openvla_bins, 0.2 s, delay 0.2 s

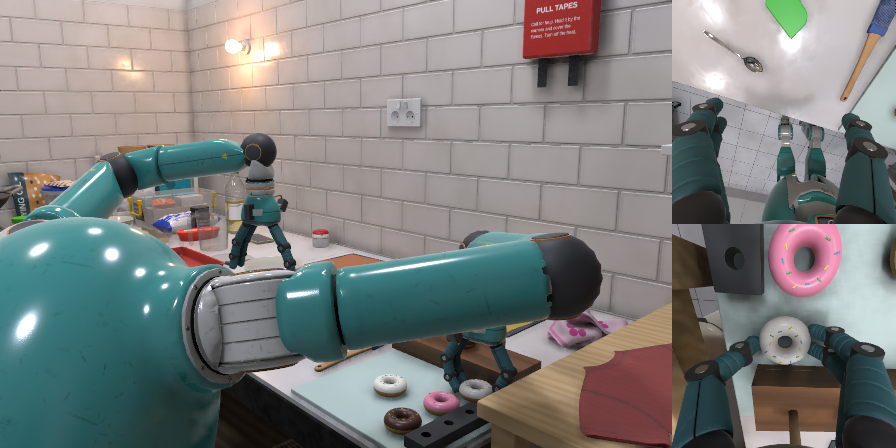R 238 275 981, 1 98 20, -72 -13 69, 50, tips 0 -34 145, 12 33 146, -12 33 146. L -150 86 1200, 2 98 19, 82 9 -56, 126, tips 0 75 145, 12 -74 147, -12 -74 147. Base. Camera 1246, -2 -98 -19

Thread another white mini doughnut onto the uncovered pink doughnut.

128 119 126 128 128 128 71 128 128 128 128 128 128 128 128 128 128 128 128 128 128 128 255 128 128 128 128 128 128 128 128 128 128 128 128
